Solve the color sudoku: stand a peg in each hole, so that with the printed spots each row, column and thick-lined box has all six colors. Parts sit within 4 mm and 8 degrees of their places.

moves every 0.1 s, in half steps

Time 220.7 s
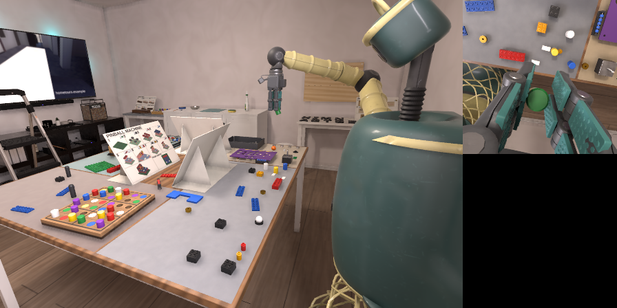C517 R551535546499600501550499587024e669507558

R419528434502498504500e440458493
R417530432502498506500e434462493
R417530434502496508500e434460491
R417528432502496508500e430458487
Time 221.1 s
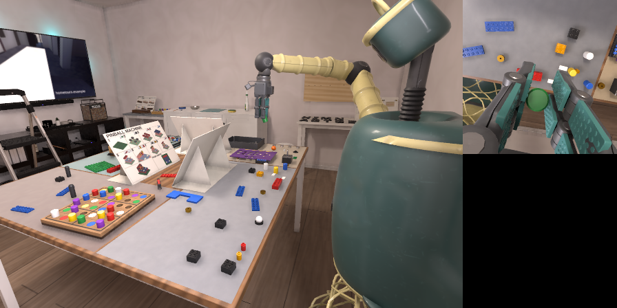C517 R533541532496600503548499588024e654497556

R415530430502498508500e424460484
R413532432502498508500e420464482
R413530434502496508500e418468480
R415530434502496510500e418472478
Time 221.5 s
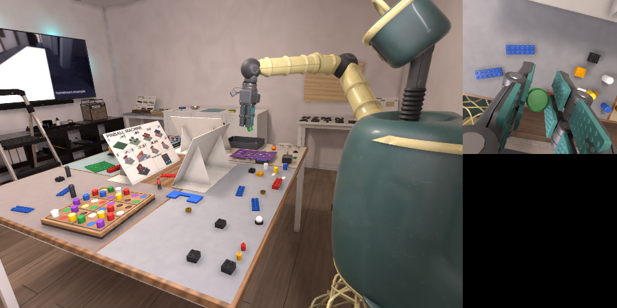C517 R515548517492599505546499589024e636488552

R413530434502496510500e416474476
R411530438502496510500e413476474
R411532440504496508500e411480472
R411532442504496510500e411486470
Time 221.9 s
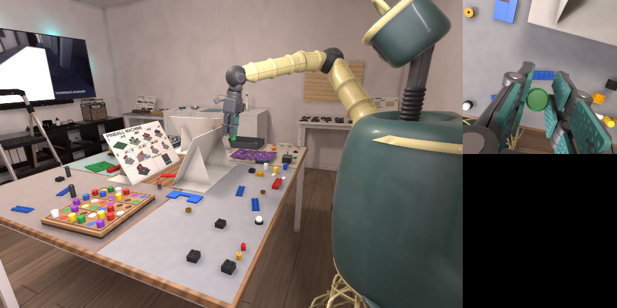C517 R495555504486599508543499590024e616483546

R409532444504496510500e411490468
R409532446502498510500e409492466
R407532448502496510500e411496464
R405532450504496510500e411502462
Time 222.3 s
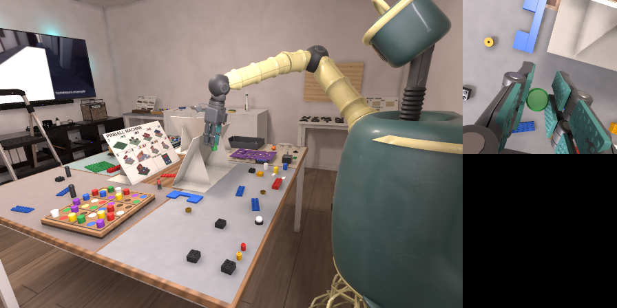C517 R475563493480598510541500591024e596481538

R405534454504496510500e411508460
R403534456504496510500e413512460
R401534458502496510500e413516460
R401534462502496510500e415520458
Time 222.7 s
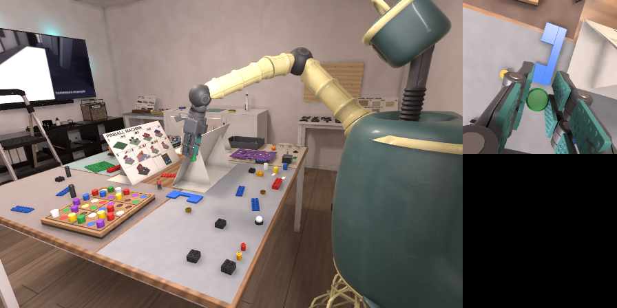C517 R454571483474596511538500592024e576483529

R399534466504496510500e417524458
R399534468504496510500e419530456
R399534472504496510500e421534456
R396536476504498510500e423540456
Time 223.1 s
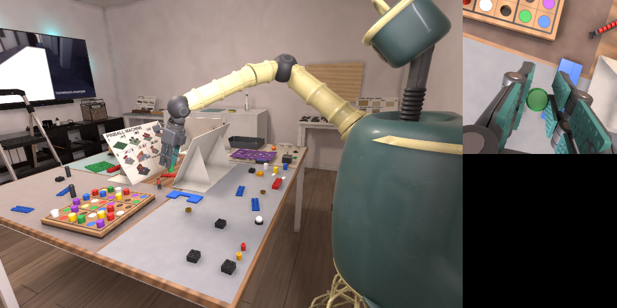C517 R432578476469594513536499593024e557490519

R396534478502498510500e425544456
R396536478502496510500e427548454
R396536478504496510500e427552452
R396536480504498508500e427558448
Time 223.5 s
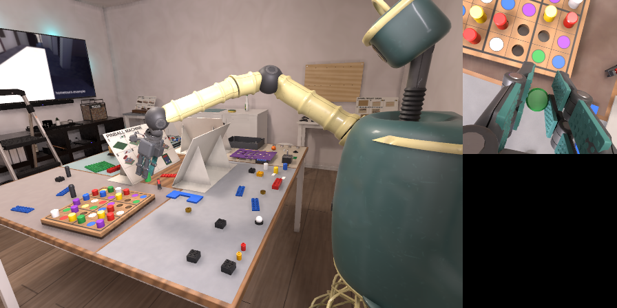C517 R409587471464592513534500594024e540501509

R398538480502498508500e429564446
R402542480502498508500e433568445
R416542484502498508500e443562451
R432540489e455556459
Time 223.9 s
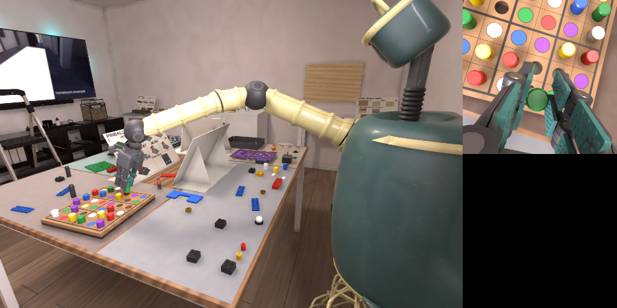C517 R389596467460591513532500595024e525516497

R458534493502500504500e471542473
R478526496502500504500
R490512500
hold
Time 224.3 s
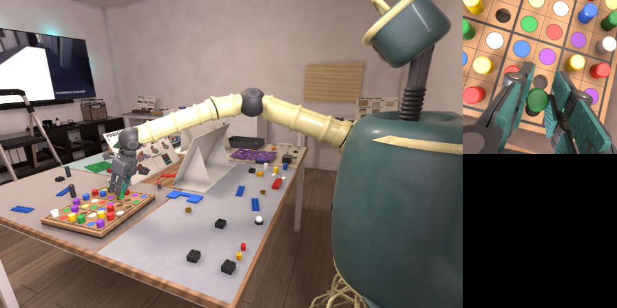C517 R385601466459590514532500595024e521522493

hold
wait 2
R502498502
R502500504
hold
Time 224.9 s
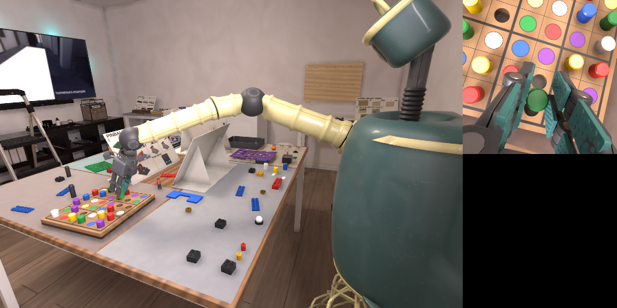C517 R385601466459590514532500595024e521522493

hold
hold
R490514508
R478532514
R476542513
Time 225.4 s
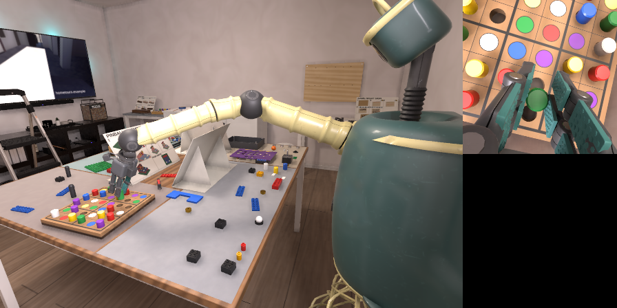C517 R382604468459590513532500595024e519526492

R480538512
R490526508
R498520502
R500516500
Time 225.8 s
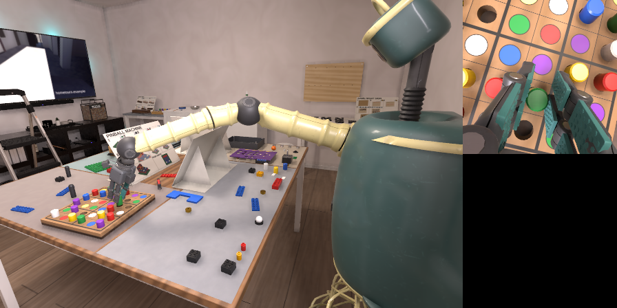C517 R380611470459590514532500595024e517531491

R500514498e498512504
R500516500
R500518502
hold
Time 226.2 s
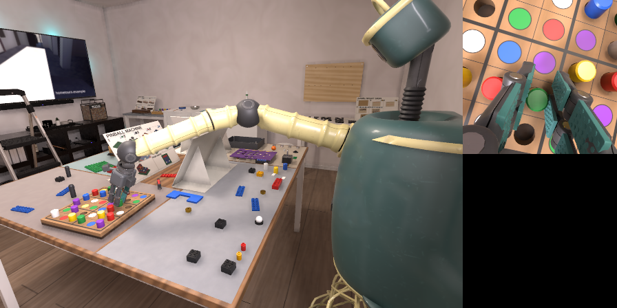C517 R380615470459590514532500595024e516533491

hold
hold
hold
R500498500502500500510
hold
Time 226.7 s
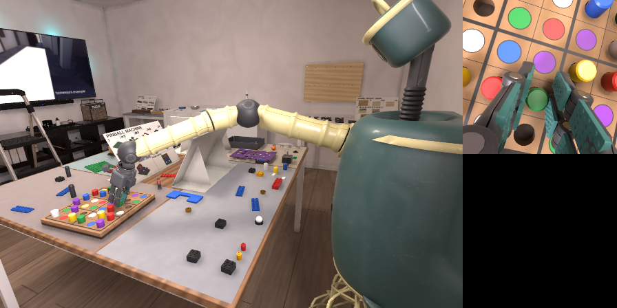C517 R380614470459590514532500595030e516533491

R502500500500500500500
hold
R500488498
R498468496
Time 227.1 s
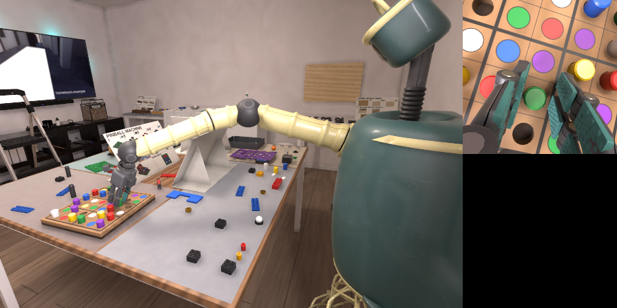C517 R380614470459590514532500595034e517532491

R506446498500500498522
R522432502e520458514
R544432507498500498500e533444535
R572446510498500496500e549430551
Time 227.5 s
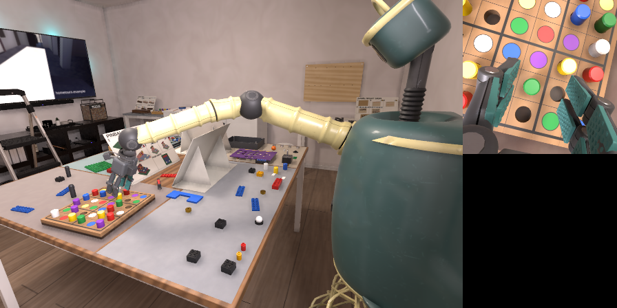C517 R385601470460590514532500595056e521523495

R592462512498500494500e559426559
R604480514498500494500e565432563
R608492514498500492500e567442561
R610498514496500492500e565450557
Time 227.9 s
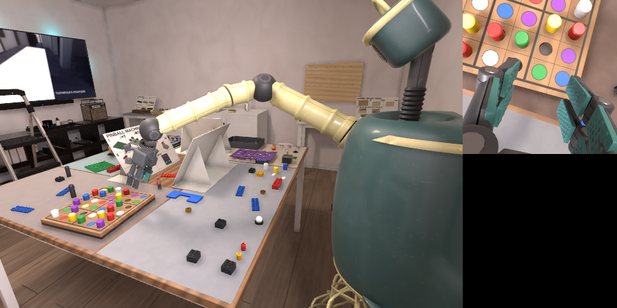C517 R406595473462592513532500595056e535508508

R610500516496500492500e567454555
R610502518498500492500e567458551
R610502516498500490500e567462549
R610502514496500490500e567468547
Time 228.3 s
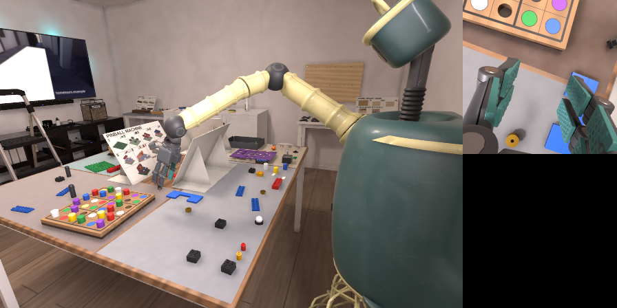C517 R430595477466593512532500595056e550497519

R608502516496500490500e569472545
R608502520498500490500e569474545
R608502522498500490500e571478546
R608502524496500490500e573482546
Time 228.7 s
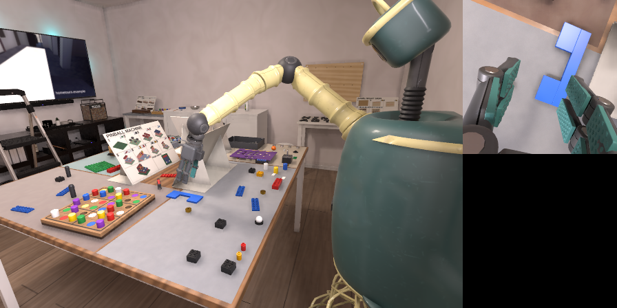C517 R454595481471595510532500595056e566491529

R607502528496500490500e577486546
R605502532498500490500e579490546
R603500536498500490500e581496546
R601500540496500490500e585500546
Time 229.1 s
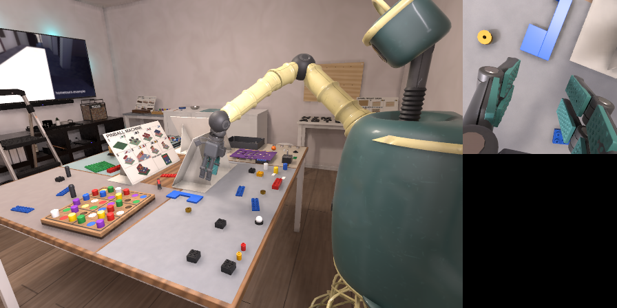C517 R477595488477597508532500595056e584488539

R601502544496500490500e587504546
R599502548498500490500e591510546
R595502554498502490500e593516544
R593502558498502490500e597520542
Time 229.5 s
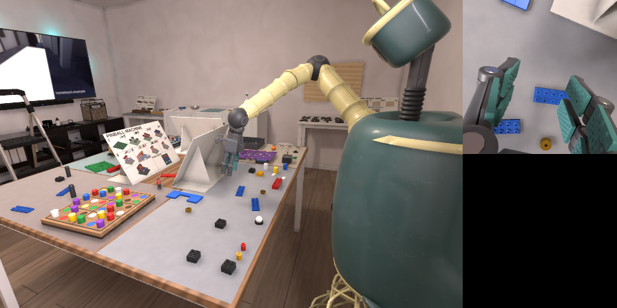C517 R498595499482598506533500594056e605490549

R591500562498500492500e599524540
R589500566498500492500e601530538
R585502570498500490500e599534534
R580502574498500490500e597540530
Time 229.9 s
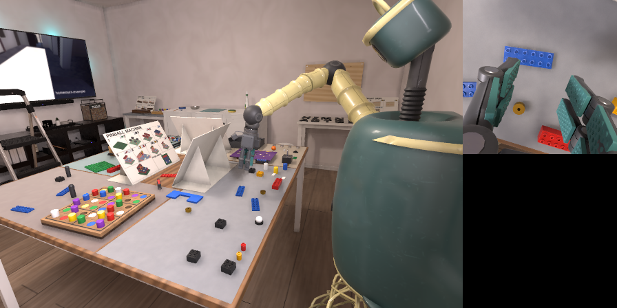C517 R518595513487599504533500594056e628497558

R576500578498500492500e597546528
R574500582500500492500e598550524
R572502584500500492500e594554520
R572502584498502492500e592558516
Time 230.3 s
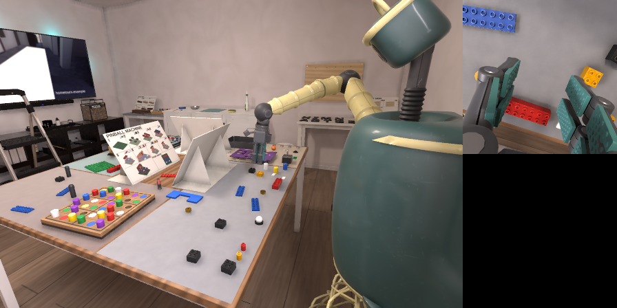C517 R534595530492600502533500595056e650509563

R572502584500502492500e588560512
R572504582500500492500e586566510
R570510582500500492500e578570508
R568520581500500492500e572576506
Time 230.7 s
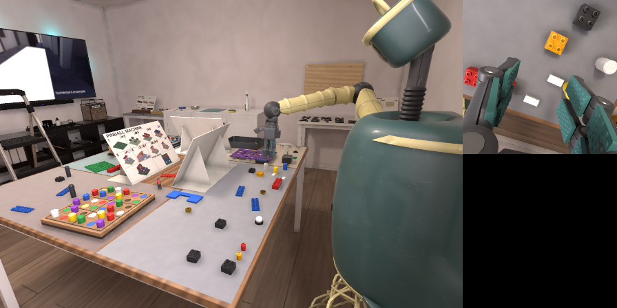C517 R550596548496600501533500594056e670524566

R560532571e560584505
R545544555500500494500e542586509
R529546535
R514538516
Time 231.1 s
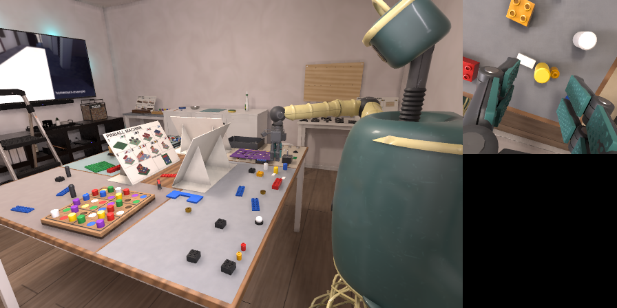C517 R560604560499600500533501595056e680542567

R506522504
hold
hold
hold
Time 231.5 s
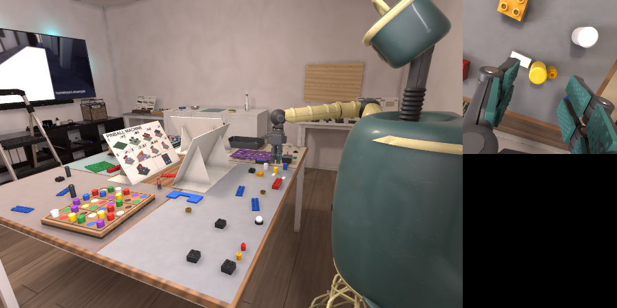C517 R561607561500600500533500594056e681543567

R498500498
R498506498500500500486
R496518496
R496528496
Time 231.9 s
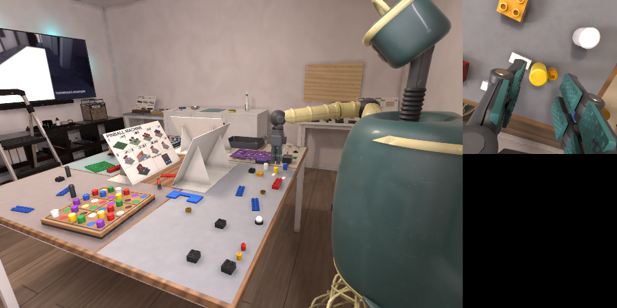C517 R560609561500600500533500594042e680542567

R498536496
R500536498
R498532498
R498526498
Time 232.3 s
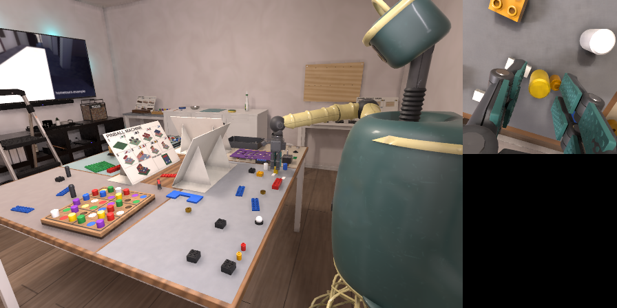C517 R560617561500600500533500594042e679543568

R500516498
R502506500500500500475
hold
R500506498
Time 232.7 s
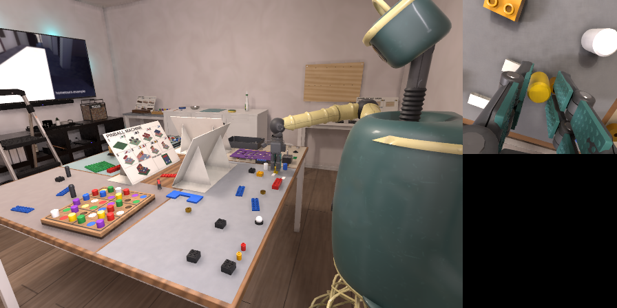C517 R560618561500600501533499594022e679543568

hold
R498494498
R498474498498500500494
R496446496
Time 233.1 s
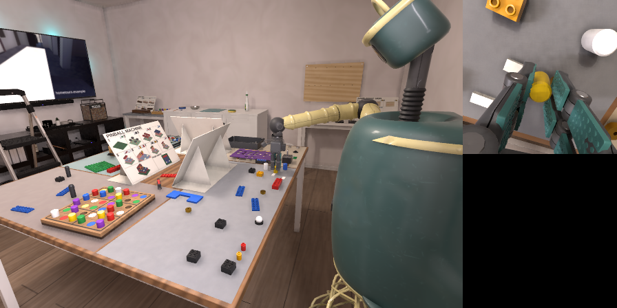C517 R560616561500600500533500594022e679543568

R494422490e502488498
R483416476e484464498
R463430455
R441448433
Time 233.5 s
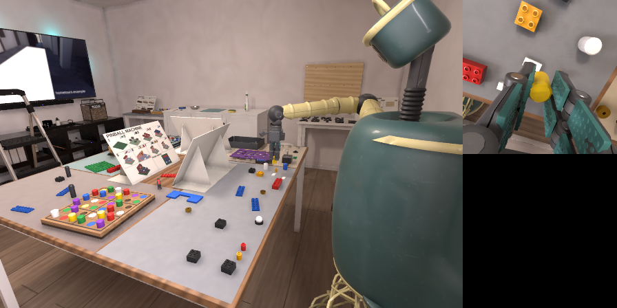C517 R556600555500600500533500594022e675534567

R428468416500500500500
R422482410e404418494
R422494410e398430492
R422500410e392434488
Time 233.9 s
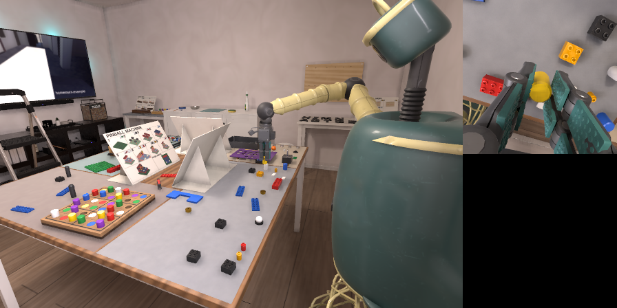C517 R539596537501600501533499594022e653514565

R420500406e390440482
R418498404e386444476
R418500408e387452472
R418500412e387458468
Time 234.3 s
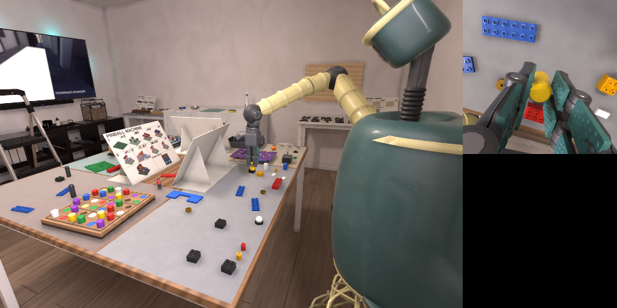C517 R522595517501600501533499594022e627501560

R416500412e387466464
R414500414e387472460
R410500418e389478458
R406500424e389486454
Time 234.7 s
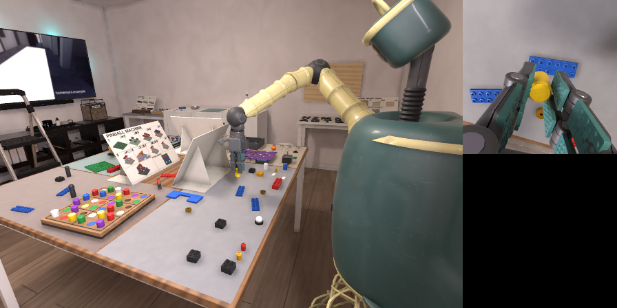C517 R503596498501600501533499594022e601494550

R403500430e395492452
R401500434e397498450
R397500440e399506448
R393500444e401512448
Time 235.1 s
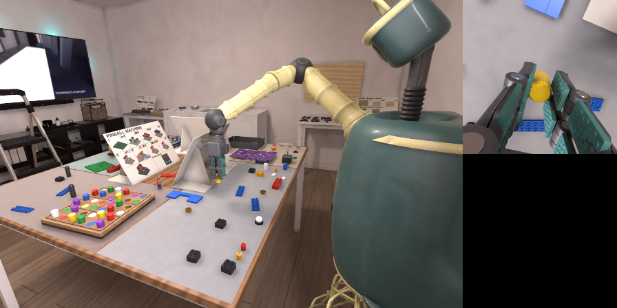C517 R481596484501600501533499594022e578493539

R389500450e405518446
R387500458e409522444
R385500464e413528444
R383500471e415532444
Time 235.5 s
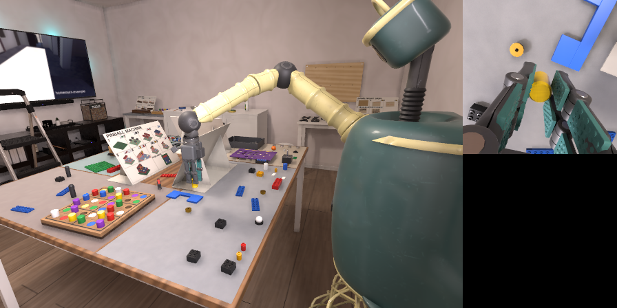C517 R457596474501600500533499594022e557498526

R380500477e417538444
R378500481e419544440
R380502485e421550438
R380502489e423556432
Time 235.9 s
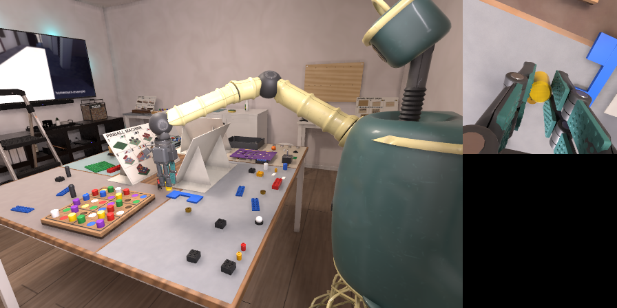C517 R431596469501600500533500594022e538508513

R380500491e424560424
R384504490e424566418
R388510490e426574412
R400520492
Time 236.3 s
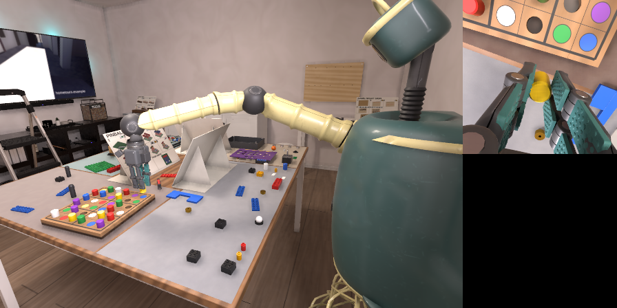C517 R406596466501600500533500594022e521523494

R418530496
R438534499
R466532501
R486524500
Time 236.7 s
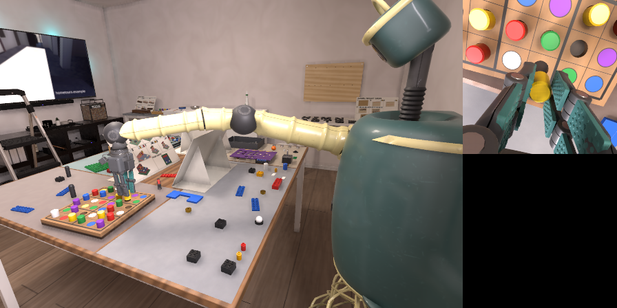C517 R392603465501600500533500594022e511538479

R496510502
hold
hold
hold
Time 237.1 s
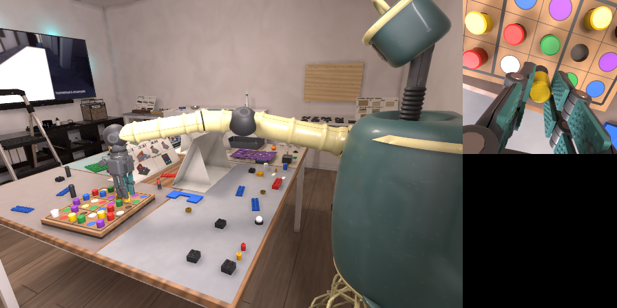C517 R392605465500600500533500594022e511539478

R502500502
hold
R500508502
R500518500
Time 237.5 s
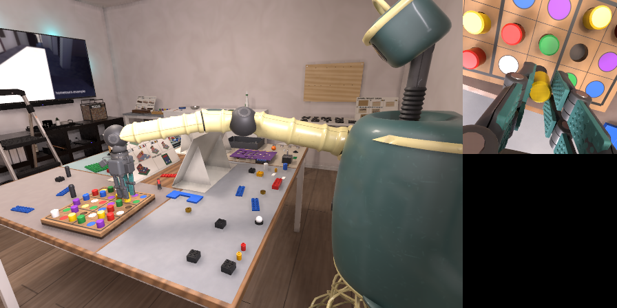C517 R392606465500600500533500594022e511539479

R502524500
R502522500
R502518500
R500518500
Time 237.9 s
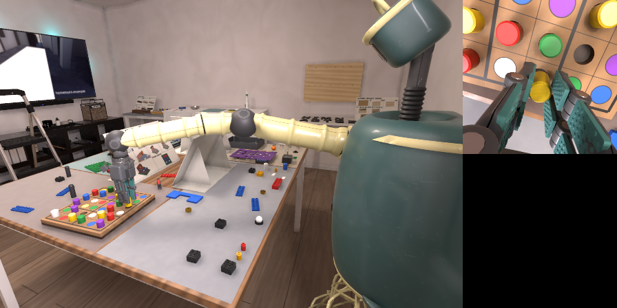C517 R392611465500600500533500594022e511541480

R500516500
R500514500
R500518500
R500522502
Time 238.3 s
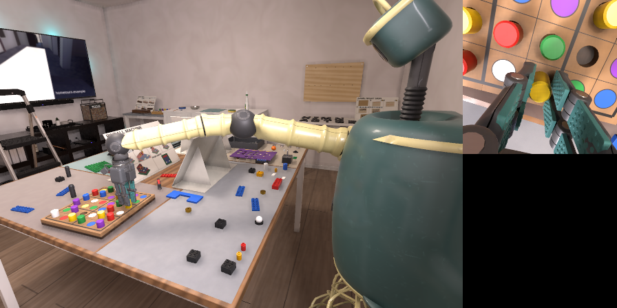C517 R392614465500600500533500594022e511542480

R500516502
hold
hold
hold
R502500502500500500511
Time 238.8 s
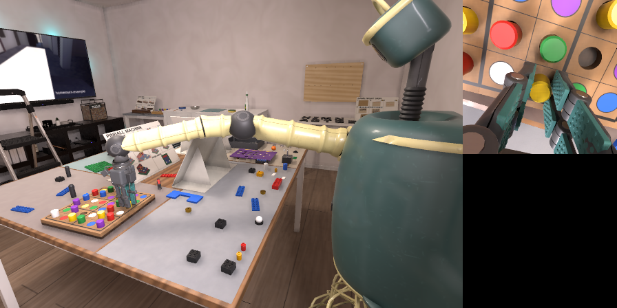C517 R392615465500600500533500594022e511543480

hold
hold
hold
R498490496
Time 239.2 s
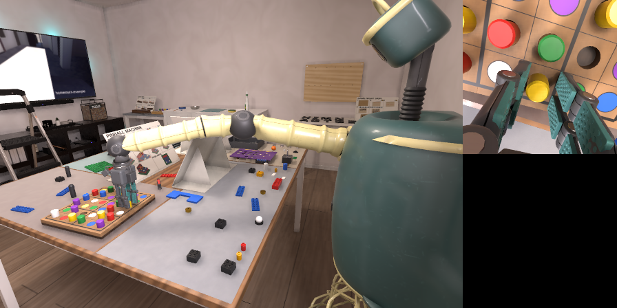C517 R392615466500600500533500594033e511543480

R498472498
R506450500500500500523e504478506
R520430502e519452526
R540428507500500502500e533424551
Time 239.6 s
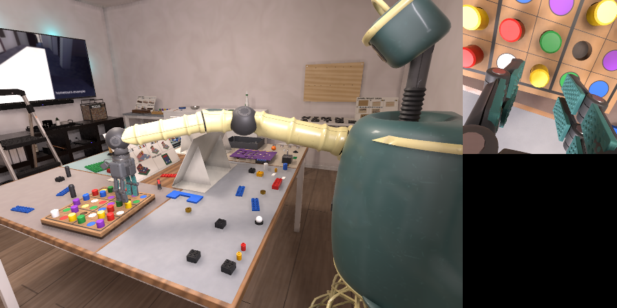C517 R394606465500600500533500594056e513537482

R566442509e552410577
R586458512500500502500e566410591
R600474514500500502500e574414592
R610486514500500502500e578424588
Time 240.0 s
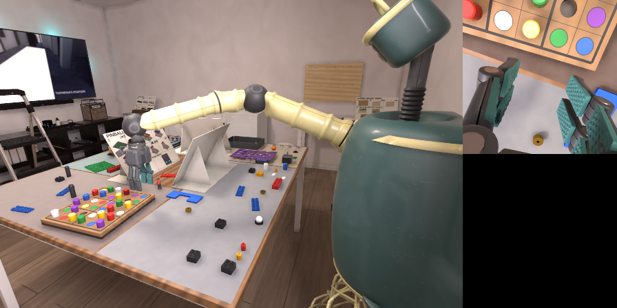C517 R411596468497600501533500594056e526517501

R612494514e578434580
R612498518500500500500e578442572
R612500518500500502500e581448568
R612502518500500502500e581454562
